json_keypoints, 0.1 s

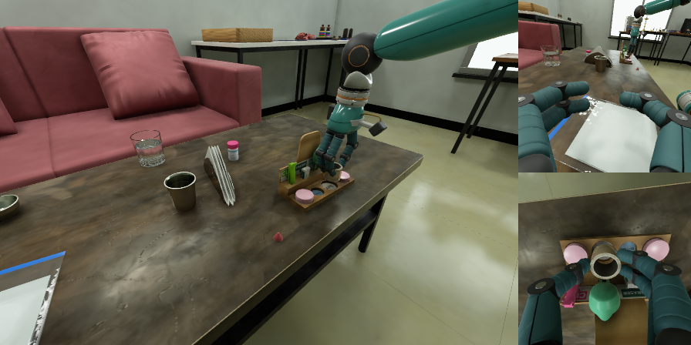R 401 -491 75, 3 1 -100, 3 100 1, 33, tips 0 -26 146, 12 23 146, -12 25 147. L 524 197 118, 11 -99 -6, -99 -11 4, 34, tips 0 26 130, 12 -25 131, -12 -25 130. Base. Head -39 32. Camera 154 -56 340, 66 -54 -52, -63 -78 0
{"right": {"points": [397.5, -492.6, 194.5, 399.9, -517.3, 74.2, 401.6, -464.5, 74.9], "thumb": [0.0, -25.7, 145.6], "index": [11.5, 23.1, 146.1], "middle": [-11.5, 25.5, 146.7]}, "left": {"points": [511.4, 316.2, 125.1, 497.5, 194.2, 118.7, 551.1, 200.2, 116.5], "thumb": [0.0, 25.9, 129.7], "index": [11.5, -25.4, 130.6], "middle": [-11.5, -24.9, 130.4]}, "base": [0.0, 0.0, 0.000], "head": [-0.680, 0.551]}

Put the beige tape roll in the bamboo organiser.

{"right": {"points": [397.5, -492.4, 194.5, 400.1, -509.7, 74.3, 401.4, -472.1, 74.8], "thumb": [0.0, -19.4, 144.3], "index": [11.5, 19.1, 145.4], "middle": [-11.5, 19.5, 145.7]}, "left": {"points": [511.4, 316.2, 125.0, 497.3, 194.2, 118.6, 551.3, 200.2, 116.4], "thumb": [0.0, 25.8, 129.7], "index": [11.5, -25.9, 130.7], "middle": [-11.5, -25.0, 130.3]}}
